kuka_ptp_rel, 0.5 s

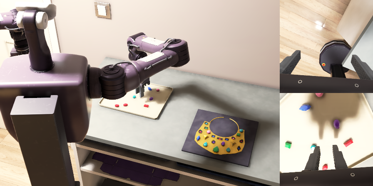R joints 88 55 -106 92 -73 -2 1, 488 -306 51, -1 0 -100, -81 -59 0, 26. L joints 123 39 -124 106 -72 21 153, 478 194 200, 0 0 -100, 0 -100 0, 110. Torso joints 784. Base. Camera -1090 -348 1320, 78 2 -63, 0 -100 -3

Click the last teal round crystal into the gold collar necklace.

R: PTP_REL {A1 -2.47, A2 -6.41, A3 0.27, A4 -5.74, A5 1.76, A6 -0.13, A7 1.42}
L: PTP_REL {A1 0.02, A2 0.05, A3 0.00, A4 0.07, A5 0.00, A6 -0.02, A7 0.02}
